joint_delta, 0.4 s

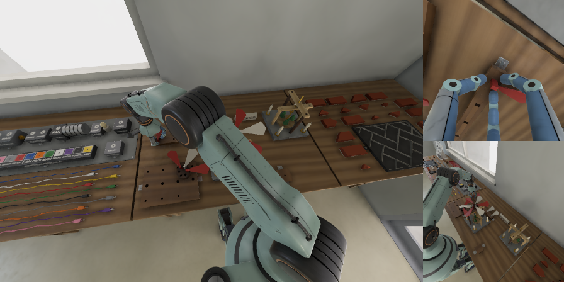R joints -41 52 63 -7 58 45, 464 424 40, 0 1 -100, 100 -1 0, 30, tips 0 -23 146, 20 11 146, -20 12 147. Torso joints 239. Base. Camera 41 200 671, 51 -7 -86, -15 -99 0

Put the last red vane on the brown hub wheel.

R500500500500500500487t500507500i494497500m508495500
